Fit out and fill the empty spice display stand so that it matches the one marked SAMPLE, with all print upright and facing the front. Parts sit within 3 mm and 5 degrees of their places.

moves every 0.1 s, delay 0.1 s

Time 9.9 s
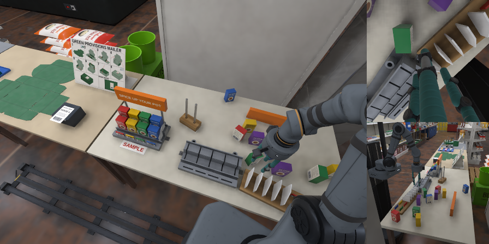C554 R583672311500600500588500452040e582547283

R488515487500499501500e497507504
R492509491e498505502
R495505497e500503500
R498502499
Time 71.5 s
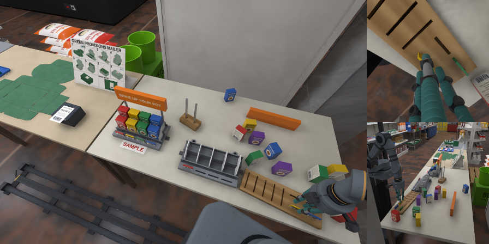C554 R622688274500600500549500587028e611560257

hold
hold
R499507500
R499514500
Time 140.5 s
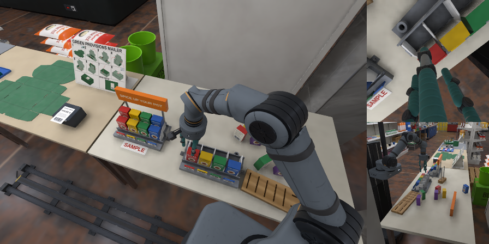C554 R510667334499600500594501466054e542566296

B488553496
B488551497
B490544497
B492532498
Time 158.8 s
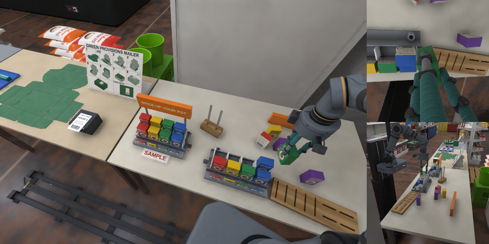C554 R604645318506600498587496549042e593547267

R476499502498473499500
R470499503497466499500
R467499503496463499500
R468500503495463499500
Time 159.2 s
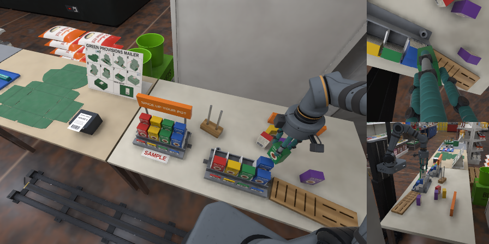C554 R593645319509600497555497584042e588546269

R468501503495463499500
R469502503495464500500
R470502503495466500500
R475506503496472500500
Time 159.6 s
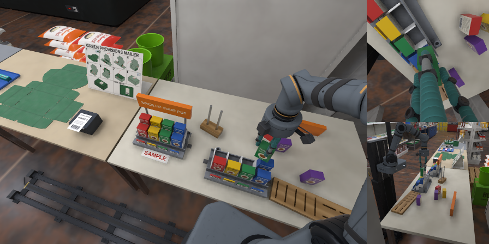C554 R579646321512599496504504600042e582547273

R481512502497479500500
R489521500498488500500
R496526500500494500500
R499523500
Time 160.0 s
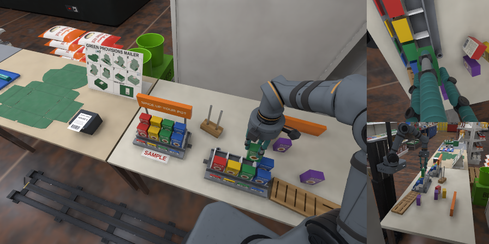C554 R574654321514599495483507598042e578549278

R500515500500500501500e500508505
R500507500
hold
hold
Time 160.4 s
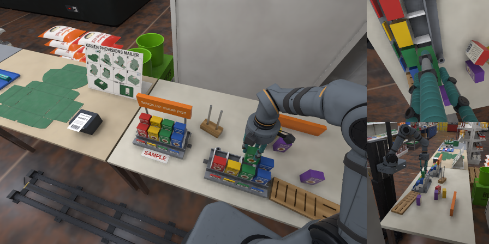C554 R574658322513599495483507598042e578551279

hold
R500504499501499500500
R499509499501498500500
R499510499
R500508501
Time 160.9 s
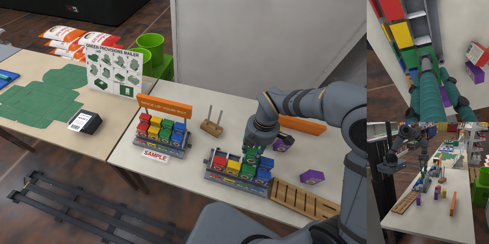C554 R574661321513599496481506598042e577552280

R499506501
R497504501
R498505500501500501500
R501507500501500503500
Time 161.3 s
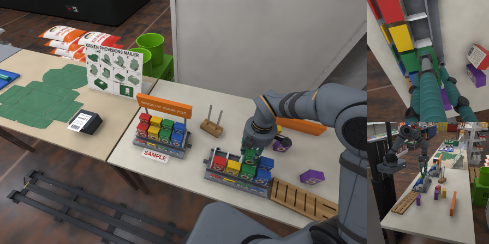C554 R573663322513599496481506598042e576553281

R505511498502500507500
R507513498503500509500
R507514499503500508500
R505512500502500505500
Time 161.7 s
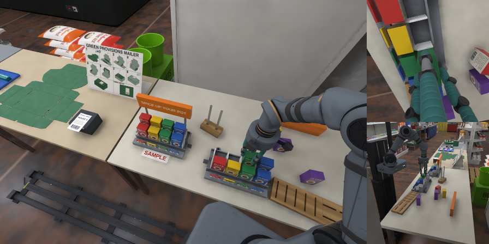C554 R575668321503600500481501598042e581554280

R502509500
R500506499
hold
hold
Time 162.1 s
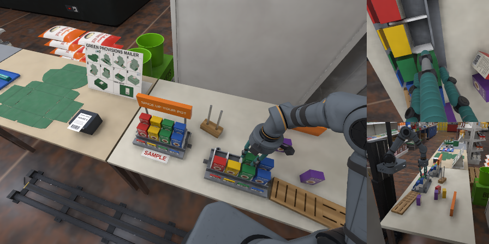C554 R576672321500600501481499598042e582555281

hold
R500501500500500500515
R500501500500500500512
hold
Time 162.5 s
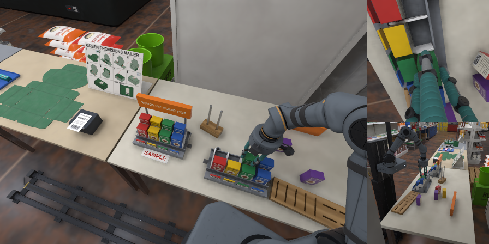C554 R576672321500600501481499598043e582555281

hold
hold
hold
hold
hold
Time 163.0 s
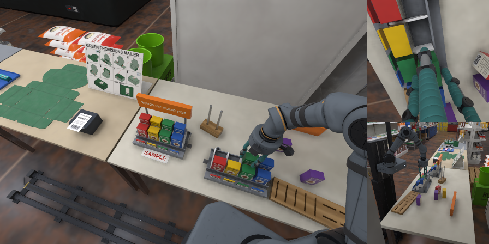C554 R576672321500600501481499598054e582555281

R500491500500500500508
R500483500
R501478500
R502478501499501500500
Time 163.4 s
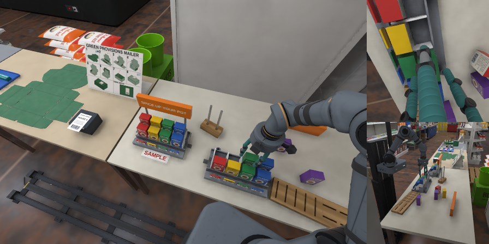C554 R576666321500600501481499598062e583552278

R503485504499504500500
R506494507500507500500
R513499512500513500500
R519500517500520500500
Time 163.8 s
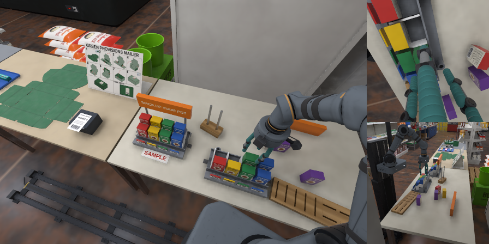C554 R579662324500600501492499600062e585551278

R522500522500524500500
R524500524500526500500
R521500521500523500500
R518501517500519500500
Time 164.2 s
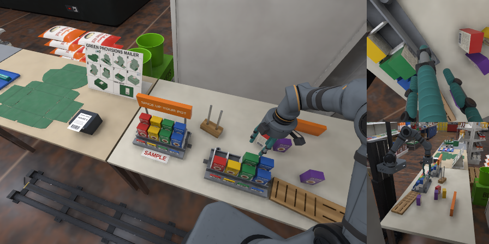C554 R589662333500600500528500596062e589555284

R516503516501518499500
R517506517501519499500
R523509522500524500500
R528512527500530500500e514520522
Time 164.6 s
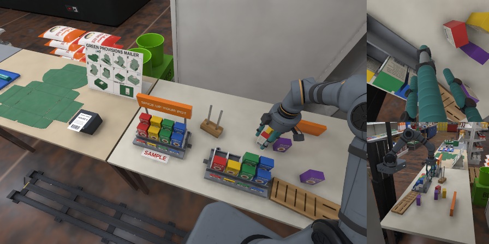C554 R597664341500600500556500583062e592559292

R532515531501534500500e516523525
R535515532501536500500e518526526
R535515533501537499500
R533515532501536499500
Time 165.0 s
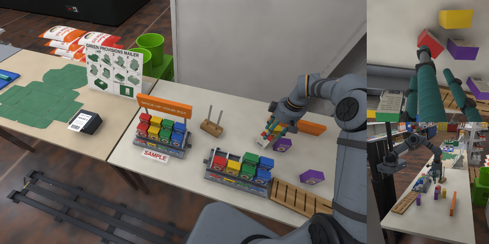C554 R611670354500600499590501543062e600570303

R529514529501533499500
R526511526501528499500
R521509521501523499500
R517508517501518499500
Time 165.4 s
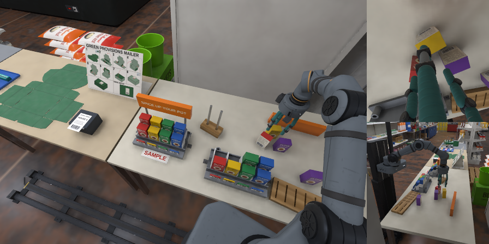C554 R623675364499600499600501501062e605581313

R512506512501512499500
R508504507501507499500
R503502503501503499500
R501501501501501500500
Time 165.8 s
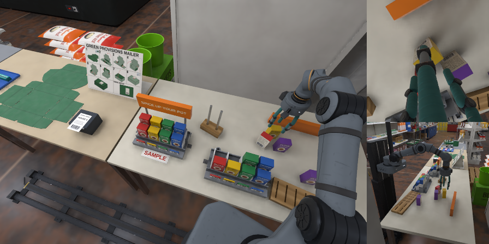C554 R626677368500600499599500488062e606585316

hold
hold
R499509502
R498517503500501500500
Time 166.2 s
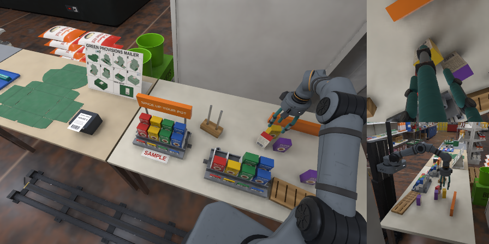C554 R626679368500600500599500488062e606586317

R498521503
R499518501500500500476
R500511500
R500504500
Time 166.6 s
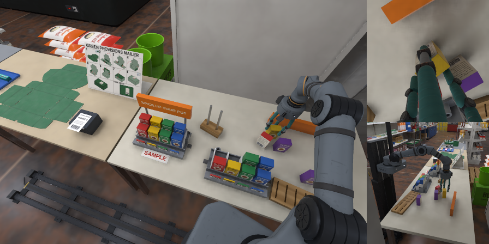C554 R626686369500600499599500488055e606590318

hold
hold
hold
R500492500
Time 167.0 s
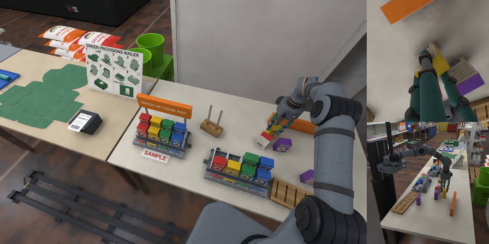C554 R626686369500600500599500488042e607590318

R500482500
R500468500
R500458499
R499454499
